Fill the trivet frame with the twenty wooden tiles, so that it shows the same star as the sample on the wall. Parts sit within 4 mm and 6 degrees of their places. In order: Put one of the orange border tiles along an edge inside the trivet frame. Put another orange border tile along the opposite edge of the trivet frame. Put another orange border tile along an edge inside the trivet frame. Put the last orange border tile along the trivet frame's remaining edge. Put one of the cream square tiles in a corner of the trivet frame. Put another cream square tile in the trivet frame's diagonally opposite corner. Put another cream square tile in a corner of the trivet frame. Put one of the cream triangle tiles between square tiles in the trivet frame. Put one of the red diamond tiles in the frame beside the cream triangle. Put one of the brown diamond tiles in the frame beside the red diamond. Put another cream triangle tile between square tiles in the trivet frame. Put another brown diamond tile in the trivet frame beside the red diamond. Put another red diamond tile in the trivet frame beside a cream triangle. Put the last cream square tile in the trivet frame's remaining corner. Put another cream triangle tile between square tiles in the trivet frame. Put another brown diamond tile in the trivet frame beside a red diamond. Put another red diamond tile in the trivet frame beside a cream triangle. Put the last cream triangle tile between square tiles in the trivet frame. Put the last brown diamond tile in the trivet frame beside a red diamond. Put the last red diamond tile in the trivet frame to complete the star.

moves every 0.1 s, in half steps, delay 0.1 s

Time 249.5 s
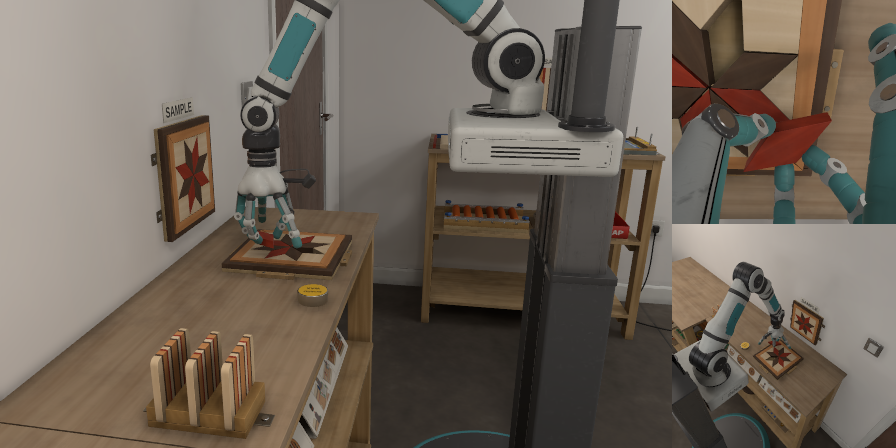C517 R468598547501600497419499441033t500475647i596469642m514520646r487519647l398467638e521447550

R580518533500452498500
R560516526500468498500
R541512519500480498500
R523506511
hold
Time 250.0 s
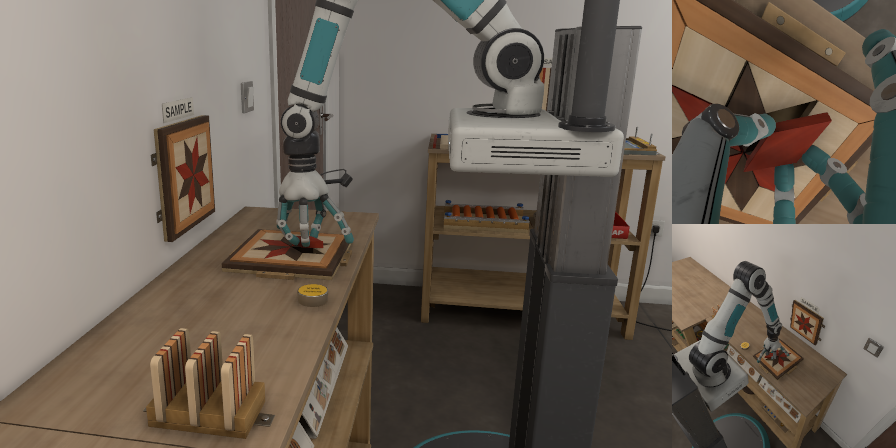C517 R484602553504600497443500418033t500475647i593470643m514520646r487519647l398467638e522446553

R502498502
hold
R502500502
R500506500498500498500
R498512500496500494500
R498510502496500496500
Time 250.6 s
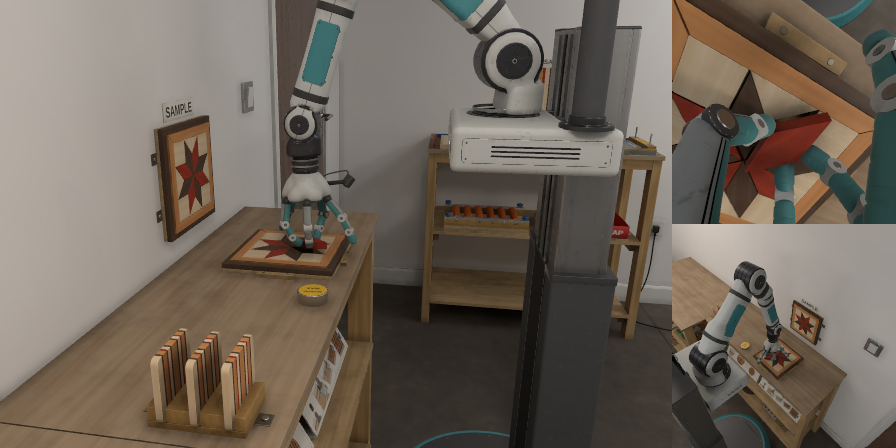C517 R485603554505600497444500417033t500475647i593470643m514520646r487519647l398467638e522447554

R500508502
R496502506
R493500508
R494502506504500506500
R502504502507500510500
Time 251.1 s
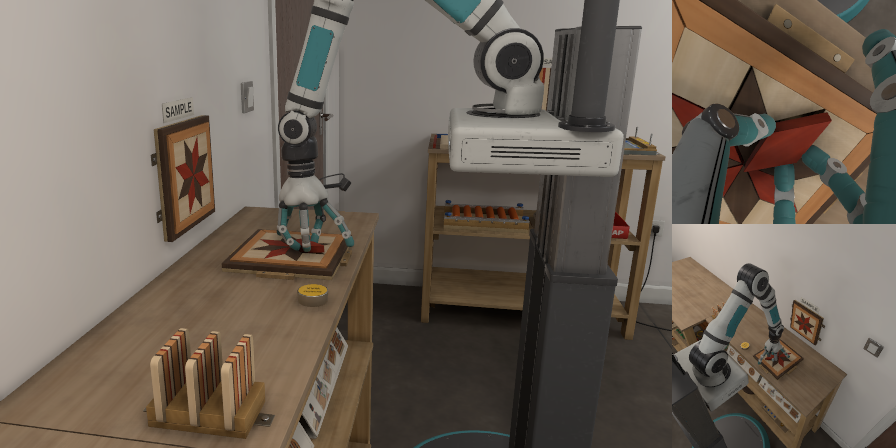C517 R483605555506600495444499417033t500475647i593470643m514520646r487519647l398467638e519449555

R508502497507500512500
R506500498507500510500
R504500500
R502500502500500502500
hold
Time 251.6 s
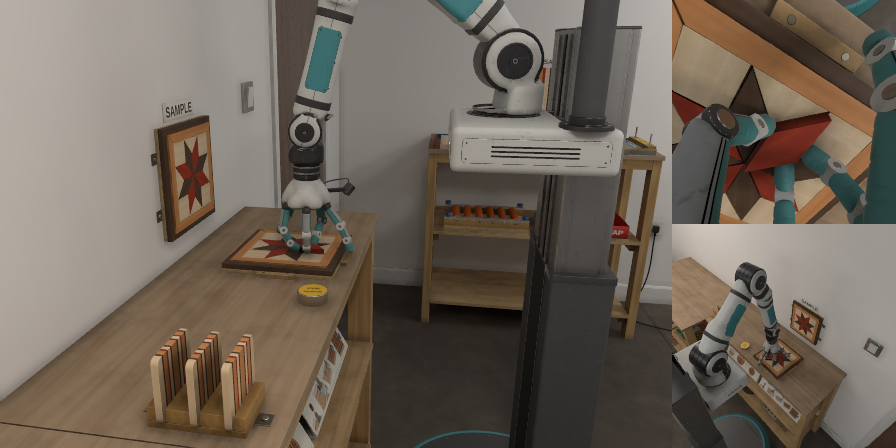C517 R484606554499600500444500417033t500475647i593470643m514520646r487519647l398467638e520448553

hold
Rt500504498m498498499r502496498
Rt500501500m499499500r501499500
Rt500499500m501500500r500501500
Rm501500500
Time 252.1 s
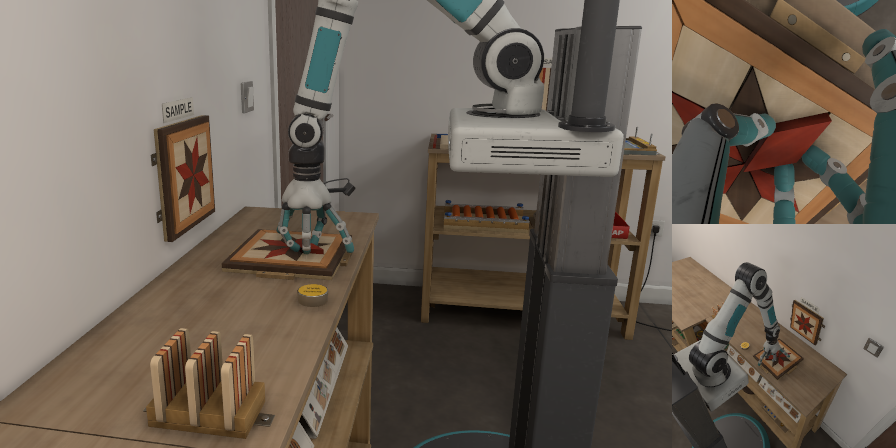C517 R484606554499600500444499417034t500474647i593470643m514520647r486520647l398467638e520448553

Rt500499500m501501500r499501500
Rt500499500
Rt500496500m502503500r498502500
hold
Rt500496500
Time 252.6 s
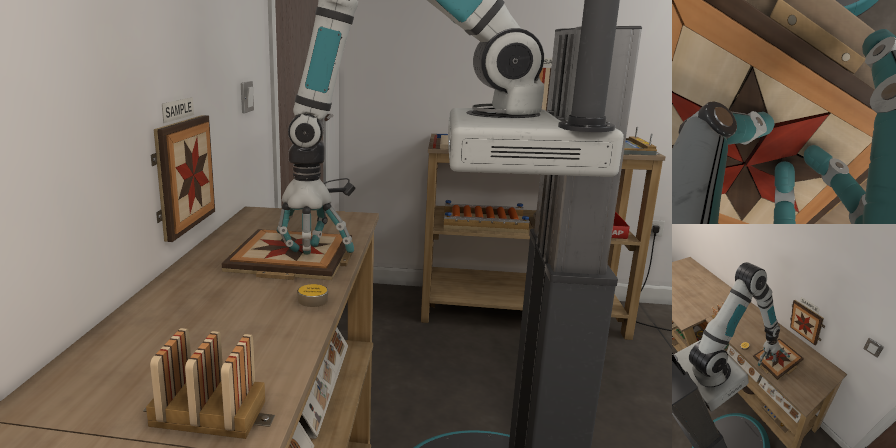C517 R484606554499600500444499417038t500472647i593470643m516522647r485522647l398467638e520448553

hold
hold
R502490500
R502480500
R504470502t500502500i508497495r499501500l496499497
R504466502i514496491l494498495
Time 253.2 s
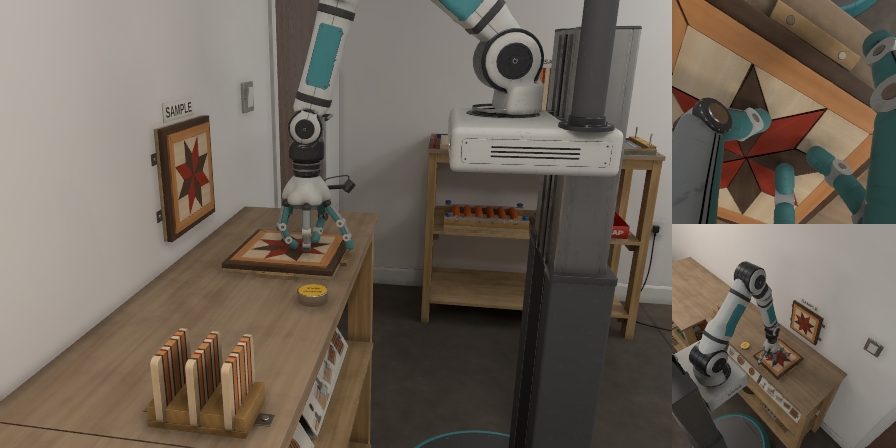C517 R484603554499600500444499417042t500469647i594469642m517523647r484523647l397466638e523445553

R502476502i515495490l492497493
R500490502i512496492l493498494
Rl494498494
Ri504499496l496499496
R502496502t500499500i502499498m501501500r499501500l497499497
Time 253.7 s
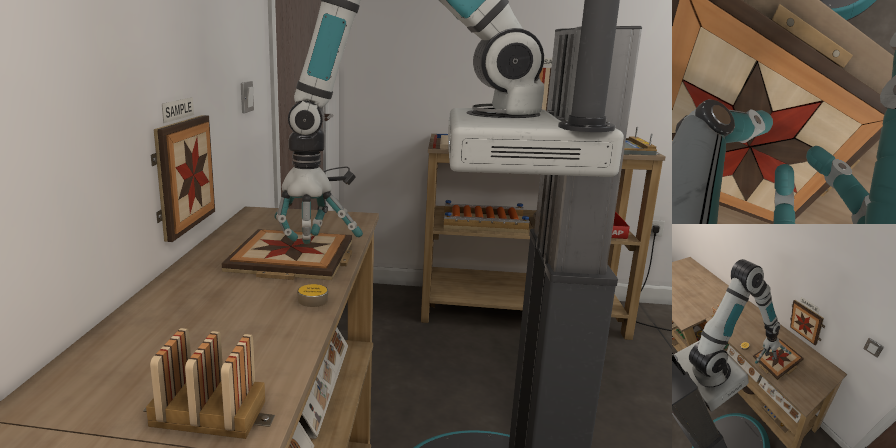C517 R484600554499600500444499417042t500471647i611464631m517523647r483524647l391464632e525443553

R502480502t500495500m503504500r496504500
R504464506t500492500i502500499m505507500r495507500
R510458527t500491500m506508500r494508500
R515460551l496499496
R521466573
